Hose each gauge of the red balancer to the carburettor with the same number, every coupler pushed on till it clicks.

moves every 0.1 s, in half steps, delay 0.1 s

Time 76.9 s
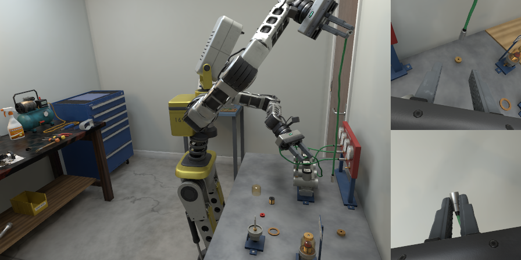C519 R607505449556543429453587515011e533528456 L605625502543550425413500451040e596595614

hold
hold
hold
hold
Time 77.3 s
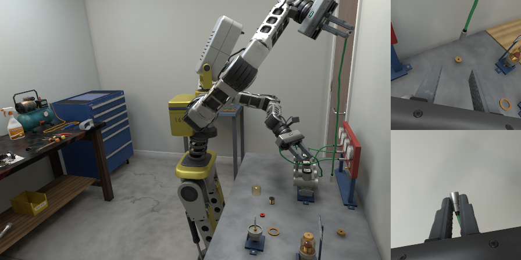C519 R607505449556543429453587515011e533528456 L605625502543550425413500451040e596595614

hold
hold
hold
hold
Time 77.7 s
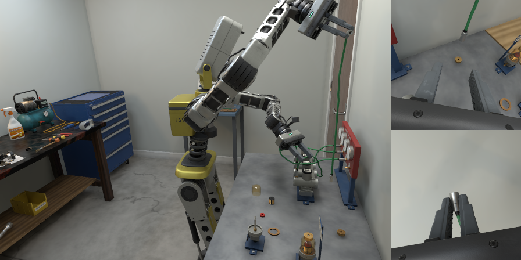C519 R607505449556543429453587515011e533528456 L605625502543550425413500451040e596595614

hold
hold
L506506482
L514510464500500498500
L520514452
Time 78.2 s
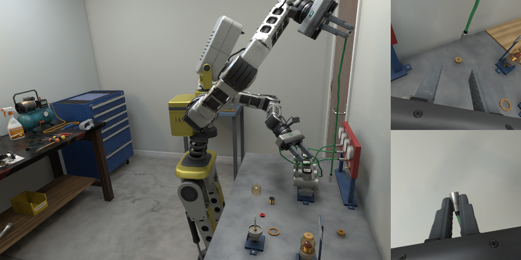C519 R607505449556543429453587515011e533528456 L605625500543550425413500451040e596595612

L522516446500500498500
L524518444e494502446
L524518444500500498500e492500444
L524516444e488502442
